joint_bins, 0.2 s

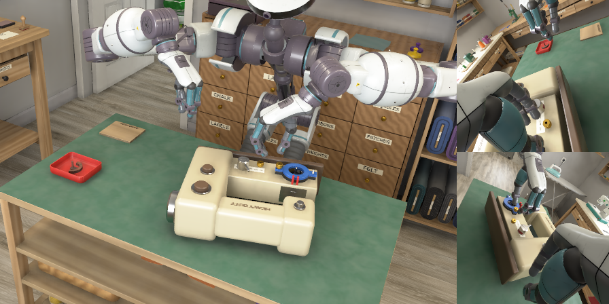R joints 125 45 -62 110 96 -79 3, 687 -70 205, 0 0 -100, 46 89 0, 5, tips 22 40 153, 24 77 155, 9 54 93. L joints 154 62 -104 111 111 -59 -8, 695 203 168, 0 -1 -100, -57 82 0, 28, tips 21 -34 153, 34 -82 154, 9 -82 154. Torso joints 278. Base. Camera 1873 537 874, -80 -31 -52, -41 91 8

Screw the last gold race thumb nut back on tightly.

128 128 128 128 128 128 128 11 128 128 128 128 128 128 128 128 128 136 127 122 144 84 127 209 59 128 128 128 128 128 128 128 128 128 127 128 128 128
